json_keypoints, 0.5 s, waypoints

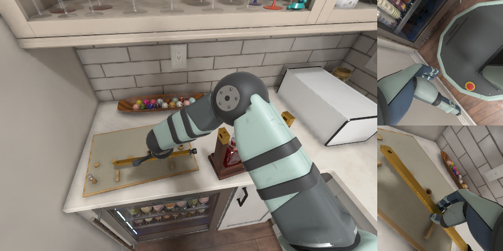R 541 -11 996, 0 0 -100, 100 1 0, 12, tips 14 26 104, 17 51 106, 4 51 105, -10 49 102. L 27 190 480, -61 0 -79, -79 0 61, 81, tips 13 10 103, 18 -89 104, 3 -89 105, -11 -90 102. Base. Head -15 45. Camera 132 -19 1563, 68 -19 -71, -26 -96 0
{"right": {"points": [541.0, -11.4, 1115.6, 524.5, -11.3, 995.6, 557.0, -11.1, 995.6], "thumb": [13.9, 26.1, 104.4], "index": [16.7, 51.3, 105.7], "middle": [4.0, 50.9, 104.6], "ring": [-10.2, 49.4, 102.3]}, "left": {"points": [99.9, 189.9, 575.6, -12.9, 189.8, 510.8, 67.0, 189.8, 449.7], "thumb": [12.6, 10.3, 103.3], "index": [17.7, -89.0, 104.3], "middle": [3.4, -89.5, 105.3], "ring": [-10.5, -90.1, 102.1]}, "base": [0.0, 0.0, 0.000], "head": [-0.267, 0.785]}

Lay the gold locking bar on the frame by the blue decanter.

{"right": {"points": [568.0, -171.1, 1210.3, 558.4, -172.1, 1090.3, 578.3, -171.1, 1090.4], "thumb": [13.9, 50.1, 94.4], "index": [16.6, 36.7, 100.2], "middle": [4.1, 45.6, 102.2], "ring": [-9.8, 45.7, 100.9]}, "left": {"points": [100.1, 189.2, 575.8, -12.8, 189.2, 511.0, 67.2, 189.3, 449.9]}}
